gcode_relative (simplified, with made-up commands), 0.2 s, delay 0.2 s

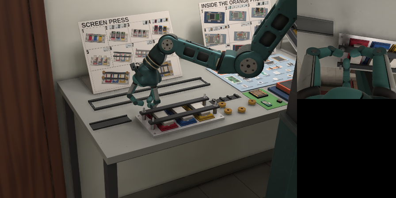R 264 436 923, 0 1 -100, -10 -99 -1, 19, tips 0 -18 134, 15 9 134, -15 9 134. Base. Camera -949 647 1596, 87 -16 -46, -17 -98 1

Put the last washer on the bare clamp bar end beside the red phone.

G91 G1 X16.1 Y-41.3 Z4.1 A-0.2 B-0.1 C-4.7 S23.7
